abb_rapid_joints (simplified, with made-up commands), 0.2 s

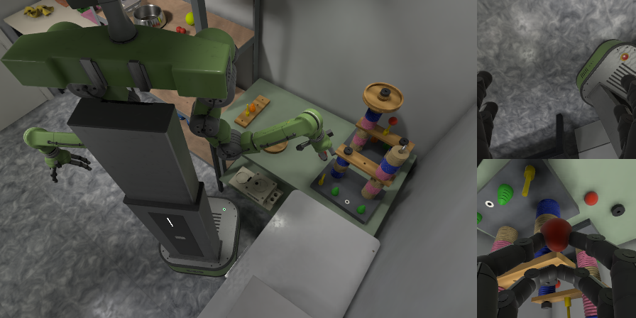R joints 86 -19 32 110 149 118 37, 149 -604 966, 18 -45 -88, 93 36 1, 20, tips 18 -17 145, 18 19 146, -18 5 141, -18 -5 141. L joints 102 -18 29 95 130 135 148, 11 508 842, 0 0 -100, 51 -86 0, 126, tips 18 74 147, 18 -74 147, -18 -74 147, -18 74 147. Torso joints 777. Base. Camera -546 -357 1942, 53 9 -84, 12 -99 -3
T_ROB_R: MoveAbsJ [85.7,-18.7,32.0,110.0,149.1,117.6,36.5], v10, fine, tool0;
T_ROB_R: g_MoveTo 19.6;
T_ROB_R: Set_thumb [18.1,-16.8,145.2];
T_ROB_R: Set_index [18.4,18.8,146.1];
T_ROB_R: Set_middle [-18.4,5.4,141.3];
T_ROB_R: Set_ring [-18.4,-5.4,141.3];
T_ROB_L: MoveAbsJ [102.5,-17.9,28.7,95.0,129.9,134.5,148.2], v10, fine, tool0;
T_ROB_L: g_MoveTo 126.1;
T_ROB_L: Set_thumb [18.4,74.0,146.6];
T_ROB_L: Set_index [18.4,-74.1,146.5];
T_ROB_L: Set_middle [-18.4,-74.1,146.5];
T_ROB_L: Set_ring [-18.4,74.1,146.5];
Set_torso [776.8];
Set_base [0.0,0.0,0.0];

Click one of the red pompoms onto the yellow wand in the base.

T_ROB_R: MoveAbsJ [91.6,-15.4,28.8,105.2,154.4,112.4,32.2], v300, fine, tool0;
T_ROB_R: g_MoveTo 4.8;
T_ROB_R: Set_thumb [18.1,-1.1,138.7];
T_ROB_R: Set_index [18.4,-10.7,131.6];
T_ROB_R: Set_middle [-18.4,-7.1,134.8];
T_ROB_R: Set_ring [-18.4,7.3,134.6];
T_ROB_L: MoveAbsJ [102.4,-17.9,28.7,95.0,129.9,134.5,148.3], v10, fine, tool0;
